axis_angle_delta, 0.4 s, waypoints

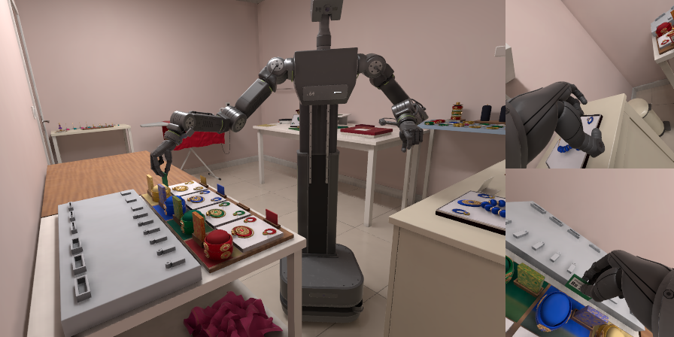R 554 -602 118, 16 7 -98, 64 -77 5, 0, tips 13 33 104, 20 45 105, 6 45 105, -9 35 47, -18 35 43. L 454 230 153, 37 -6 -93, -91 16 -37, 32, tips 13 -9 91, 13 -70 92, 6 -37 62, -8 -34 55, -18 -33 49. Base. Camera 1448 -191 378, -96 -11 -27, -10 99 -5

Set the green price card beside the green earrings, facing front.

right position: -0.9 7.7 -0.1; rotation: 0.16 0.89 0.43 0.1; thumb: 0.1 1.0 -0.3; index: -0.1 -0.5 -0.2; middle: -0.1 -0.7 -0.3; ring: 0.0 0.0 0.0; little: 0.0 0.0 0.0
left position: 0.0 0.0 0.0; rotation: 0.27 0.96 -0.07 0.1; gripper: 3.1; thumb: 0.0 0.0 0.1; index: 0.0 0.0 0.0; middle: 0.0 0.0 0.0; ring: 0.0 -0.1 0.0; little: 0.0 0.0 0.0
base: 0.0 0.0 0.0
